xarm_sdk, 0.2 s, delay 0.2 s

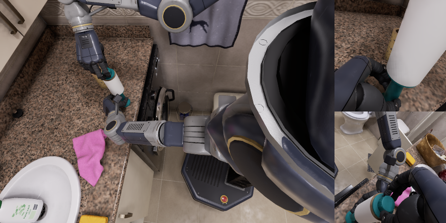R 544 -6 1111, 0 0 -100, -52 85 0, 23, tips 15 28 124, 24 67 125, 6 66 125, -10 40 64, -21 39 58. L 544 -3 926, -1 -79 -61, -100 1 0, 19, tips 15 -29 124, 24 -62 125, 7 -64 125, -10 -43 56, -22 -42 51. Base. Camera 157 291 1595, 23 -39 -89, -93 -35 -9
right.set_servo_cartesian([544.2, -5.7, 1111.4, -179.9, 0.1, -148.5])
right.set_gripper_position(208)
right.move_thumb(14.7, 28.1, 123.6)
right.move_index(23.5, 66.7, 124.9)
right.move_middle(5.9, 66.4, 124.8)
right.move_ring(-10.0, 40.4, 64.3)
right.move_little(-21.2, 39.2, 58.2)
left.set_servo_cartesian([543.8, -3.4, 926.0, -179.7, -52.1, -90.8])
left.set_gripper_position(169)
left.move_thumb(15.5, -29.0, 123.8)
left.move_index(23.6, -62.2, 124.9)
left.move_middle(6.8, -64.0, 125.0)
left.move_ring(-9.6, -42.6, 55.9)
left.move_little(-21.9, -41.8, 50.8)
base.move(0.0, 0.0, 0.0)

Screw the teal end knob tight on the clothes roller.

right.set_servo_cartesian([543.8, -5.8, 1110.6, -179.9, 0.0, -169.0])
right.set_gripper_position(68)
right.move_thumb(16.9, 45.8, 119.1)
right.move_index(21.9, 56.7, 122.0)
right.move_middle(6.4, 58.7, 122.1)
right.move_ring(-10.0, 40.4, 61.3)
right.move_little(-20.2, 39.3, 55.2)
left.set_servo_cartesian([542.3, -3.9, 922.4, -180.1, -52.0, -90.6])
left.set_gripper_position(36)
left.move_thumb(15.6, -56.9, 112.9)
left.move_index(21.2, -47.4, 119.1)
left.move_middle(6.1, -52.0, 121.0)
left.move_ring(-9.7, -42.9, 55.9)
left.move_little(-21.5, -41.9, 50.7)
